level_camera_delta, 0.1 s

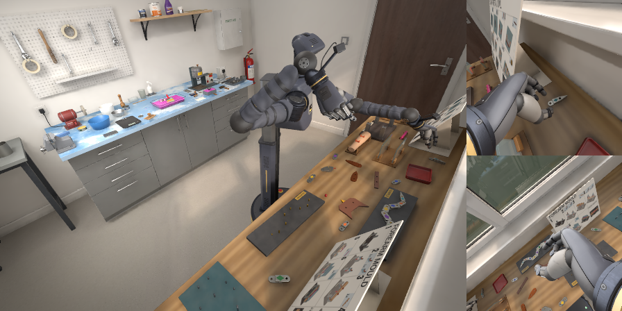R 361 336 695, 75 64 16, -11 36 -93, 25, tips 15 19 124, 15 74 125, 6 44 75, -10 40 66, -21 39 60. L 1001 727 1024, 22 88 -42, -89 0 -46, 17, tips 15 -24 124, 15 -69 125, 6 -44 74, -10 -40 66, -22 -39 59. Base. Camera 824, -5 56 82, 100 9 0

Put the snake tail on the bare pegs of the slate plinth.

R500500501500500500501t500500500i500500500m500500500r500500500l501500500 L518527503502497502501t500500500i500500500m500500500r500500499l500500500 B500500500
